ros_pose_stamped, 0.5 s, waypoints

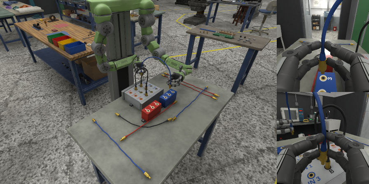R 342 -31 192, 94 -34 6, -34 -94 3, 1, tips 19 -4 143, 18 13 149, -18 13 145, -18 -12 145. L 611 49 195, 29 -96 1, -96 -29 -1, 2, tips 18 9 146, 18 -10 146, -18 -13 145, -18 13 145. Base. Camera 1308 -677 852, -67 43 -60, 54 84 -1
right_pose: {position: {x: 0.3417, y: -0.0312, z: 0.1923}, orientation: {x: 0.675, y: -0.107, z: 0.717, w: 0.136}}
right_gripper: {position: 0.0009}
right_thumb: {thumb_x: 0.0189, thumb_y: -0.0039, thumb_z: 0.1427}
right_index: {index_x: 0.0184, index_y: 0.0130, index_z: 0.1486}
right_middle: {middle_x: -0.0184, middle_y: 0.0135, middle_z: 0.1454}
right_ring: {ring_x: -0.0184, ring_y: -0.0123, ring_z: 0.1454}
left_pose: {position: {x: 0.6110, y: 0.0488, z: 0.1948}, orientation: {x: 0.563, y: -0.423, z: 0.572, w: 0.420}}
left_gripper: {position: 0.0025}
left_thumb: {thumb_x: 0.0185, thumb_y: 0.0085, thumb_z: 0.1459}
left_index: {index_x: 0.0184, index_y: -0.0099, index_z: 0.1465}
left_middle: {middle_x: -0.0184, middle_y: -0.0131, middle_z: 0.1453}
left_ring: {ring_x: -0.0184, ring_y: 0.0129, ring_z: 0.1453}
base: {forward: 0.0000, left: 0.0000, turn_left: 0.000}

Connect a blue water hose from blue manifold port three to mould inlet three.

right_pose: {position: {x: 0.3769, y: -0.0103, z: 0.1484}, orientation: {x: 0.689, y: -0.167, z: 0.686, w: 0.164}}
right_gripper: {position: 0.0000}
right_thumb: {thumb_x: 0.0179, thumb_y: 0.0356, thumb_z: 0.1109}
right_index: {index_x: 0.0184, index_y: -0.0469, index_z: 0.0837}
right_middle: {middle_x: -0.0184, middle_y: -0.0411, middle_z: 0.0917}
right_ring: {ring_x: -0.0184, ring_y: 0.0414, ring_z: 0.0927}
left_pose: {position: {x: 0.6192, y: 0.0110, z: 0.1495}, orientation: {x: 0.569, y: -0.422, z: 0.565, w: 0.422}}
left_gripper: {position: 0.0000}
left_thumb: {thumb_x: 0.0185, thumb_y: -0.0355, thumb_z: 0.1089}
left_index: {index_x: 0.0184, index_y: 0.0459, index_z: 0.0876}
left_middle: {middle_x: -0.0184, middle_y: 0.0409, middle_z: 0.0933}
left_ring: {ring_x: -0.0184, ring_y: -0.0410, ring_z: 0.0934}
base: {forward: 0.0000, left: -0.0001, turn_left: 0.000}
